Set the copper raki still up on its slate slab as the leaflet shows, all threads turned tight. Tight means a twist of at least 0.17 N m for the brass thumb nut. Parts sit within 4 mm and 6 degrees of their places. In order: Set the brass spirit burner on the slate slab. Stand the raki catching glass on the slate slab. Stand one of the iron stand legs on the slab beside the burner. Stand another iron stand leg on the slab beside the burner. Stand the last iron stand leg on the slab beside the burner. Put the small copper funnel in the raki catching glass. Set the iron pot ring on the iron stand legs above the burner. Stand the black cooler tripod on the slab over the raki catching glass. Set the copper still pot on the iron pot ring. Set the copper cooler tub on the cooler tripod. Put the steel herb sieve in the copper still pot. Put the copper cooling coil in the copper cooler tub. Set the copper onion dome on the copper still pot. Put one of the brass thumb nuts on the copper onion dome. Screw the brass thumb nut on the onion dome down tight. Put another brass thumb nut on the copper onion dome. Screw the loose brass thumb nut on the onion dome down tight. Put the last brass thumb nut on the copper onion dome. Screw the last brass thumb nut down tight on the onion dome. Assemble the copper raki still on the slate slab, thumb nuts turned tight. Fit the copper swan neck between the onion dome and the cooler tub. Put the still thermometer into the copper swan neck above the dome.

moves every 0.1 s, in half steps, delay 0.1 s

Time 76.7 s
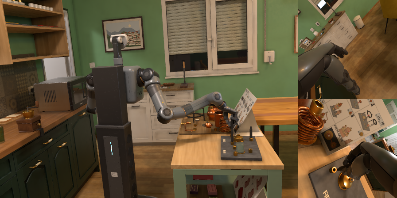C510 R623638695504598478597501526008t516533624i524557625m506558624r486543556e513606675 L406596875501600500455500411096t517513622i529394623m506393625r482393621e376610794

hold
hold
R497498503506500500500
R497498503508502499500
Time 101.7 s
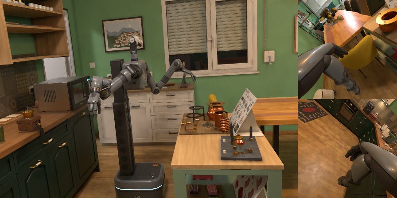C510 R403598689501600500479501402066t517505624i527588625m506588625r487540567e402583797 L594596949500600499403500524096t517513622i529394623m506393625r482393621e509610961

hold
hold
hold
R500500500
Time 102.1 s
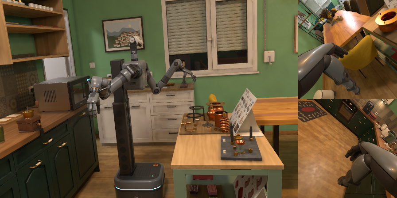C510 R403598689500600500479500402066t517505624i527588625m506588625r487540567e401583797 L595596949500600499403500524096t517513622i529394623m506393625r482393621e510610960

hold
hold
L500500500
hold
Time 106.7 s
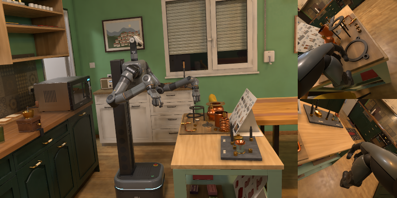C510 R504609739499600500537500407023t517519608i526574609m506544575r487540567e420599792 L597640885499600500500500600016t517476608i526432609m506456575r487460567e523607943

R576510581502490499500 L504544437499536498500
R573510584502492499500e549508471 L502538442497534499500e540464458
R568510586500492500500e554508472 L501530455500528500500e538462471
R563508590500494500500e559510476 L500520472500518500500e528472483
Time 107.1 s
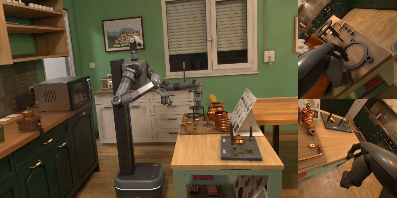C510 R523611758499600501544501410023t517519608i526574609m506544575r487540567e430601786 L598651869499600499530501595016t517476608i526432609m506456575r487460567e532600933

R560508593502494499500 L502508489
R558508596
R557510596502496499500
R554508589502494499500
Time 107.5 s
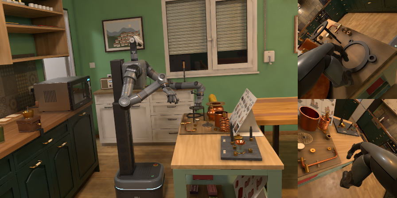C510 R536613778499600500548501412023t517519608i526574609m506544575r487540567e445604781 L598653865499600499538501593016t517476608i526432609m506456575r487460567e536596931

R545506575
R539506565502496499500e563500496
R542506568502494499500e570444436
R549506580502494499500e599396404
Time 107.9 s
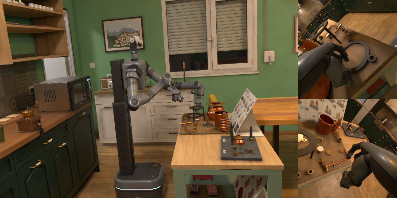C510 R547614795499600500551500414023t517519608i526574609m506544575r487540567e461606782 L598653866499600499538501593016t517476608i526432609m506456575r487460567e536596931

R554510589502496499500e623390427
R557510592503496501500e628412472
R558510596503496501500e624436508
R557510598503496501500e614458533
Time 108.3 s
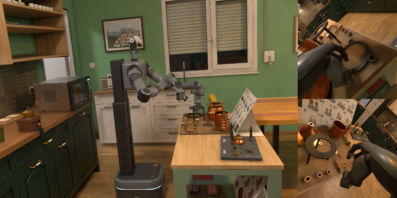C510 R558617812499600499553500415023t517519608i526574609m506544575r487540567e485586768 L598653865499600499538501593016t517476608i526432609m506456575r487460567e536596931

R555514597503494501500e603472548
R554522595502494499500e595472555
R548538585502494499500e581466551
R531562555e547482534
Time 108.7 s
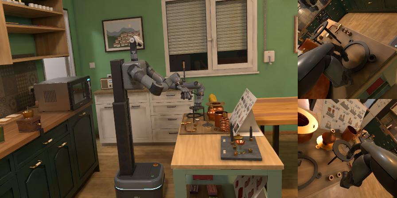C510 R570620833499600499556500417023t517519608i526574609m506544575r487540567e509579777 L598653866499600499538501593016t517476608i526432609m506456575r487460567e536596931

R513580525e512510521
R502582506e493524511
R498576501e490526508
R497574499e490526508
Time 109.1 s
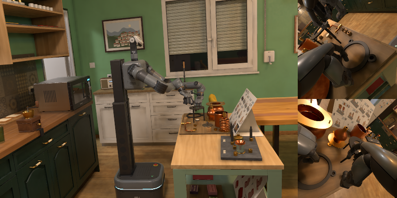C510 R575635840499600499557500418023t517519608i526574609m506544575r487540567e515579783 L598653866499600499537501593016t517476608i526432609m506456575r487460567e536596931

R500570500e491524510
R500564500e493520509
R498550501
R498526501
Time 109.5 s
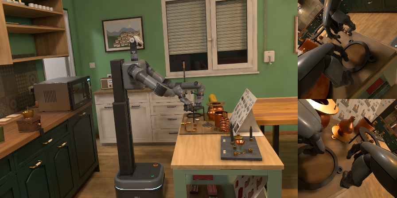C510 R574650840499600499557500418023t517519608i526574609m506544575r487540567e513584785 L598653866499600499538501593016t517476608i526432609m506456575r487460567e536596931

hold
hold
hold
hold
R501514496500502500500 L500514500e504496505
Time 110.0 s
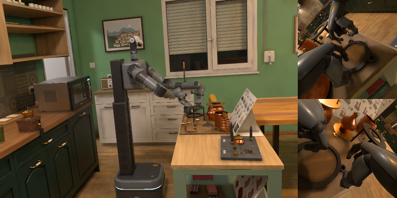C510 R574654840499600500557500418023t517519608i526574609m506544575r487540567e513585786 L598653866499600499538501593016t517476608i526432609m506456575r487460567e536596931

R499528492 L500528500e507492506
R500532494500502500500 L501532502e504494501
R499528496 L503528501
R499526498 L500524500499500498500
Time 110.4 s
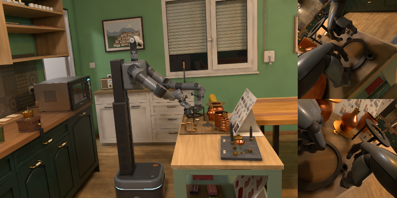C510 R574658839499600500556500417023t517519608i526574609m506544575r487540567e512586787 L598658866499600499537501593016t517476608i526432609m506456575r487460567e537595931

R500520500 L499518498
R500512500 L498512501
hold
R498502501501500502500
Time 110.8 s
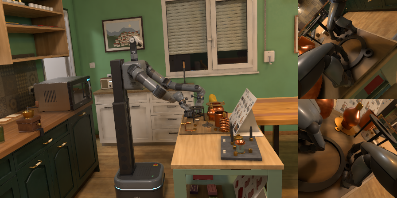C510 R574662839499600500556500417023t517519608i526574609m506544575r487540567e511588788 L598662866500600499537501593016t517476608i526432609m506456575r487460567e537595930

hold
hold
Ri500500501
Rt500504500i500496501 Lt500496500i500504500
Rt500505500 Lt500495500i500505500
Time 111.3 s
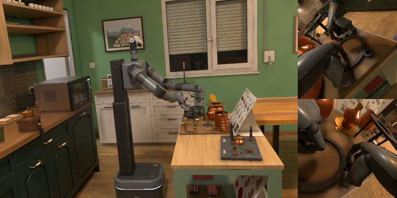C510 R574662839499600500556500417023t517519608i526574609m506544575r487540567e511588788 L598662866500600499537501593015t517476608i526432609m506456575r487460567e537595930

Ri500495500
Ri500495500 Li500505500
Ri500495500 Li500505500
Rt500502500i500495500 Lt500499500
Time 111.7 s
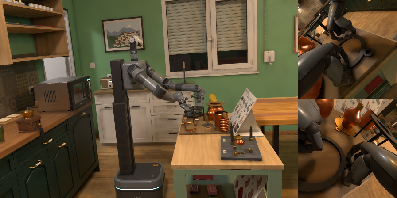C510 R574662839499600500556501417015t518524608i526568609m506544575r487540567e511588788 L598662866500600499537501593007t517471607i525438609m506456575r487460567e537595930

Rt500502500i500496500 Lt500498500i500505500
Rt500503500i500496500 Lt500497500i500504500
Rt500501500i500496500 Lt500497500i500504500
Rt500503499i500497499m500500499r500500499 Lt500496500i500499500
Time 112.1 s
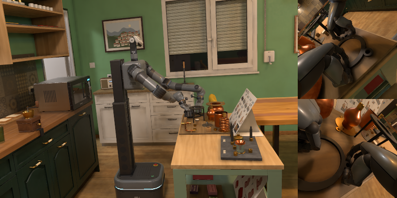C510 R574662839499600500556501417011t518526608i525563609m506544575r487540567e511588788 L598662866500600499537501593003t517469607i525443609m506456575r487460567e537595930

Rt501509497i499492496m500500497r500500497 Lt501497499i500504498m500500499r500500499
Rt502515494i499487492 Lt501491496i499509495m500500497r500500497
Rm500500497r500500497 Lt502486493i499515491
Rt502516494i499484492m500500497r500500497 Lm500500497r500500497
Rm500500497r500500497 Lt503485493i499516491m500500497r500500497
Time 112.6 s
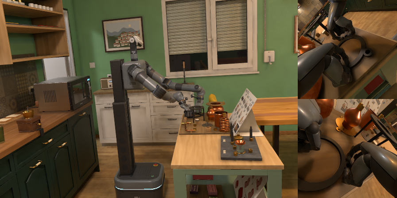C510 R574662839499600500556501417010t517527607i525563609m506544572r487540564e511588788 L598662866500600499537501593001t517467607i525443609m506456573r487460565e537595930

Rm500500497r500500497 Lm500500497r500500497
Rm500500497r500500497 Li499516490m500500497r500500497
Lm500500497r500500497
R499504498m500500497r500501497
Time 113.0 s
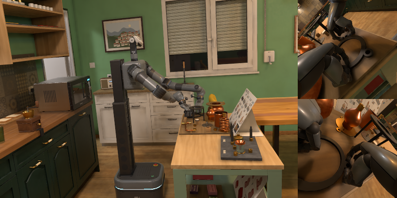C510 R574662839499600500556501417009t516527608i525563609m506544568r487540560e511588788 L598662866500600499538501593001t516467607i525444609m506456569r487460561e537595930

Lm500500497r500499497
R499496498 L502494499
R499484498m500501498r500501499 L502482499m500500497
R501472497 L503472501m500499498r500499499
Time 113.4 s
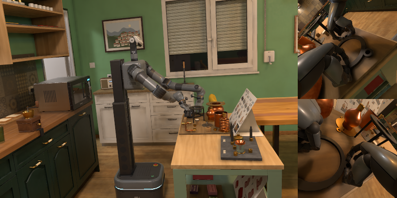C510 R574662839499600500556501417009t517528608i525563610m506544565r487541557e511588788 L598661866499600499537501593001t516467608i525444609m506456566r487459558e537595930

R500468500 L501468502
R498476501 L499474503
hold
R499496498
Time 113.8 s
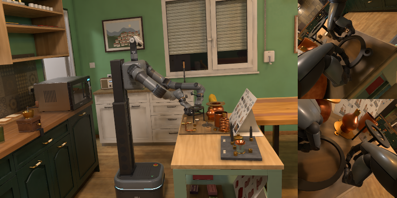C510 R574657839499600500556501417010t516528608i525563610m506545564r487542557e512586786 L598656866500600499538501593001t516467608i525444610m506455564r487458557e537595932

hold
hold
hold
R498482501e505488496 L501480502
R500466500 L503464501
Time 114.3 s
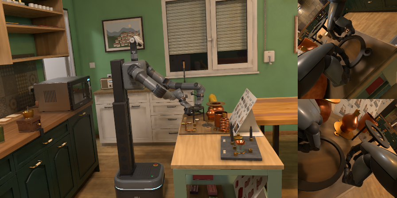C510 R574657839498600500556501417010t516528608i525563610m506545564r487542557e512586786 L598656866499600499537501593001t516467608i525444610m506455564r487458557e536595932

R500450500 L503448501
R497442499 L500440500
R497436499 L500434500
R499434498e509476488 L501432502
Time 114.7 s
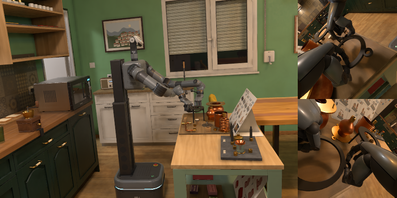C510 R574647839499600500556501417010t516528608i525563610m506545564r487542557e512583784 L598647866499600499538501593001t516467608i525444610m506455564r487458557e537594935

R500434500e511474490 L501430502
R500434500e508478493 L503430501
R500436500t504515494i499484490r500501499e506480493 L503434501
R498444501e506480493 L501440502
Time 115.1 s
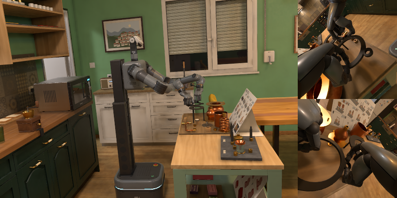C510 R574633839499600500556501417010t516528608i525563610m506545564r487542557e514578782 L599633866500600499538501593001t516467608i525444610m506455564r487458557e539592937

R498456501e511472494 L498452501
R499466498e512464493 L500464500
R499480498e509474495 L500480500
hold
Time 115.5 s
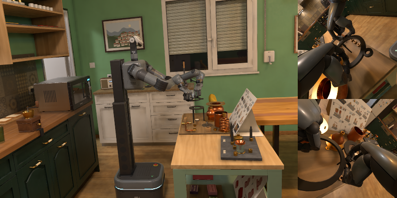C510 R574624839498600500556501417010t517528608i525563610m506545564r486543556e516572781 L599623866500600499538501593001t516467608i525444610m506455564r487458557e541590937

hold
R498500501 L501496502
hold
B501500497
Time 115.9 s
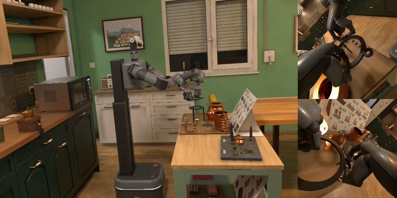C510 R574623839498600500556501417010t517528608i525563610m506545564r486543556e516571780 L599622866499600499538501593001t516467608i525444610m506455564r487458557e541590937

B502500492
B503500485
B505500478
R499498496 L499498498 B507500472
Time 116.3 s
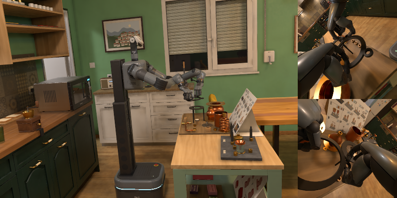C510 R574623836498600500554501416010t517528608i525563610m506545564r486543556e515571779 L599622862499600499540501592001t516467608i525444610m506455564r487458557e543590935

B508500467
B509500462
R497500499 B511500457
L499498498 B512499452
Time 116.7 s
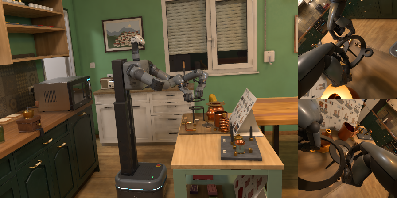C510 R572623822498600500545501411010t517528608i525563610m506545564r486543556e508571773 L600622846499600499549501587001t516467608i525444610m506455564r487458557e550590926

L499500498 B513499447
R499500496 B514499442
Lt505485493i499516488r500499499 B515499439
R497498499 B516499434
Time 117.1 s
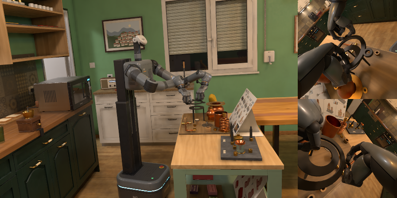C510 R567623805498600500532501405010t517528608i525563610m506545564r486543556e495571764 L598622824499600499561501579001t516467608i525444610m506455564r487458557e561590909

Rt504515494i499483489 B517499431
R497498499 B518499427
R497498499500502500500 L499498498 B519499424
B520498420
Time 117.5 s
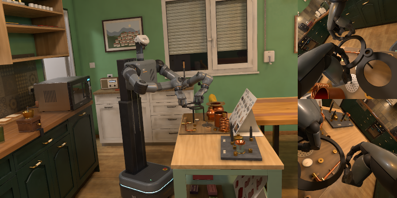C510 R553623778499600501509501400010t517528608i525563610m506545564r486543556e477571756 L588622789499600499578501562001t516467608i525444610m506455564r486457556e571590884

B520498418
B520498417
R496498499 L498496501 B521498417
B521498415
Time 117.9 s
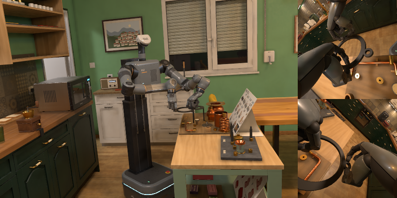C510 R532623754499600501483501401010t517528608i525563610m506545564r486543556e453571752 L568622756499600500591501541001t516467608i525444610m506455564r486457556e576590852

B521498415
B521498414
B521498414
B521498415
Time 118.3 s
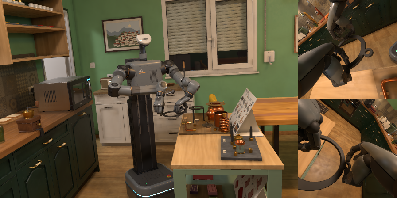C510 R505623735499600501458501409010t517528608i525563610m506545564r486543556e428571753 L541622728499600500599501516001t516467608i525444610m506455564r486457556e572590819

B521498417
B520498418
B520498420
R499498503 B519498422
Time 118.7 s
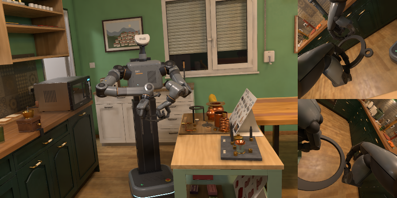C510 R478623725499600502439501420010t517528608i525563610m506545564r486543556e405571761 L512622710499600500600501494001t516467608i525444610m506455564r486457556e561590788

B518498425
B518498428
B517498431
B516498435
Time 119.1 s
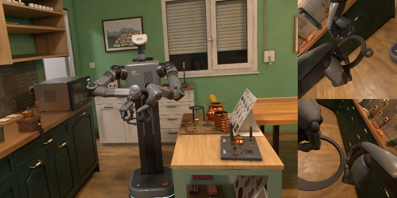C510 R446623721500600502421501439010t517528608i525563610m506545564r486543556e386571773 L474622699499600501595501469001t516467608i525444610m506455564r486457556e544590764

R501498502 L503498501 B515498439
B514498444
B512498449
B511499454
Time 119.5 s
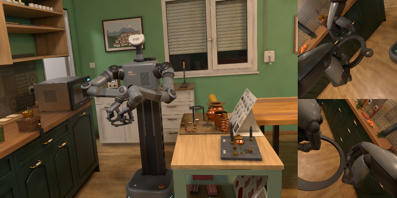C510 R423623723500600502411501454010t517528608i525563610m506545564r486543556e373571786 L447622696499600501588501452001t516467608i525444610m506455564r486457556e526590747

B510499458
R503498501 B509499462
B508499467
L503498501 B506499474
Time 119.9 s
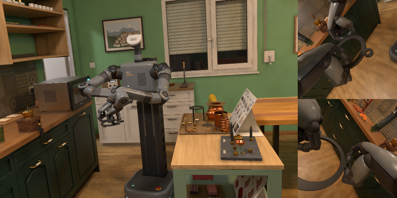C510 R409623726500600502407501464010t517528608i525563610m506545564r486543556e365571796 L430622697499600501582501443001t516467608i525444610m506455564r486457556e513590738

L504496501 B504499480
R503496501 B503499485
R504496501 B502499490
R503498501500500500500 L502498499
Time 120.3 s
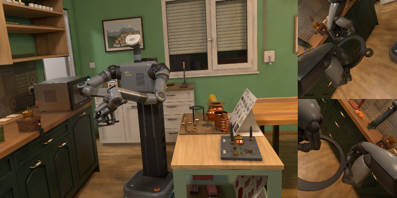C510 R402623729501600502405501470010t517528608i525563610m506545564r486543556e362571801 L421622698499600501578501438001t516467608i525444610m506455564r486457556e506590734

B502499500
B506499502
B510499504
R497500499 B514499507
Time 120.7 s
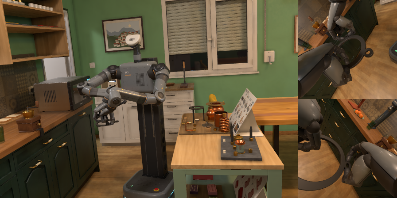C510 R401623728500600501405501470010t517528608i525563610m506545564r486543556e361571800 L419622697499600501578501437001t516467608i525444610m506455564r486457556e505590732

B518499511
Lt506486493i499517487 B521499514
B525500518
L502498499 B528500521
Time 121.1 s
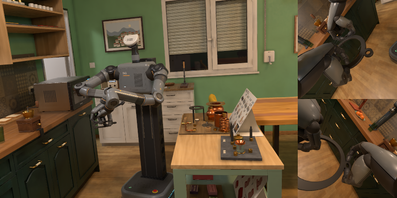C510 R398623720501600502405501469010t517528608i525563610m506545564r486543556e358571794 L417622689499600501578501438001t517467608i525444610m506455564r486457556e502590726

Rt505515495i499483488 B532500523
R501500497 L503500497 B535501523
B539501525
B541502526
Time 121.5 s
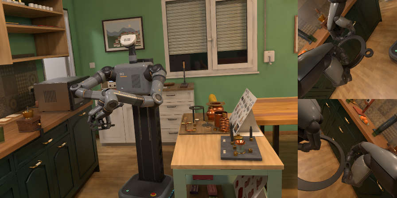C510 R396623704501600502406501466010t517527608i525562609m506545564r486543556e354571777 L416622674499600501581501441001t517467608i525444610m506455564r486457556e500590715

B544502525
B547502525
B551502524
B553503525
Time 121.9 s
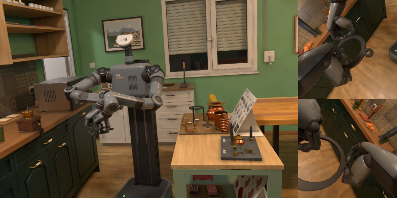C510 R395623682500600502408501461010t517527608i525562609m506545564r486543556e349571754 L417622654499600501584501445001t517467608i525444610m506455564r486457556e498590699

B556503525
B558503523
B560503522
B562503523
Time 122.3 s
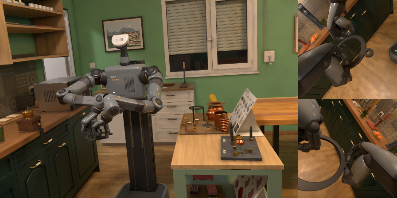C510 R396623654500600502411501454010t517527608i525562609m506545564r486543556e345571723 L419622627499600501587501451001t517467608i525444610m506455564r486457556e497590679

B564503522
B565503521
B567503521
B569503521
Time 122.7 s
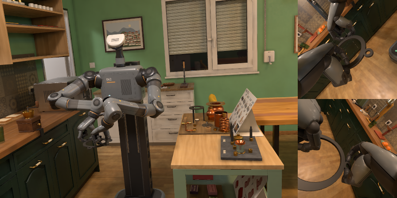C510 R398623623500600502415501448010t517527608i525562609m506545564r486543556e342571689 L424622598499600501591501458001t517467608i525444610m506455564r486457556e498590656

B570503521
B570503522
B571503522
B572503522
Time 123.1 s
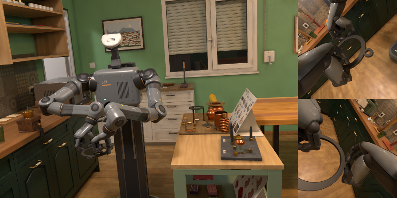C510 R402623590500600502419501441010t517527608i525562609m506545564r486543556e342571651 L430622567499600500594501465001t517467608i525444610m506455564r486457556e499590630

B572502522
B572502523
B572502523
B572502524
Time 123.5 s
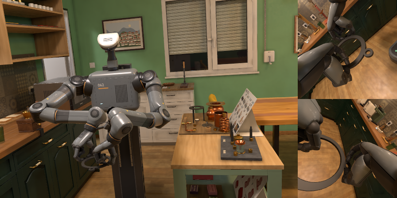C510 R409623556500600502424501436010t517527608i525562609m506545564r486543556e344571613 L438622535499600500596501472001t517467608i525444610m506455564r486457556e502590603

B572502523
B571502523
B570502522
B569502521
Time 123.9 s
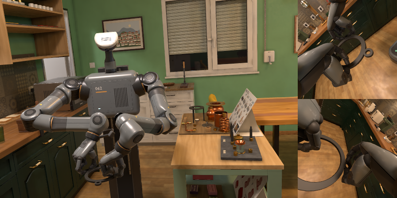C510 R418623523500600502429501430010t517527608i525562609m506545564r486543556e349571574 L449622504499600500598501480001t517467608i525444610m506455564r486457556e508590577

L501496502 B568501521
B567501520
R499498503 B566501521
B564501522
